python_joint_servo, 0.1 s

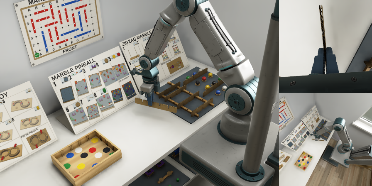R joints -2 36 5 117 -6 27 -12, 503 47 870, 0 1 -100, 38 -92 0, 3. Torso joints 552. Base. Camera -375 842 1741, 63 -53 -57, -67 -74 -6
arm.servo_j([-0.029, 0.628, 0.088, 2.049, -0.104, 0.467, -0.201])
arm.gripper.move(0.003)
torso.move(0.552)
base.move(0.000, 0.000, 0.000)

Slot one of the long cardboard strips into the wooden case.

arm.servo_j([-0.117, 0.651, 0.119, 2.002, -0.141, 0.494, -0.211])
arm.gripper.move(0.000)
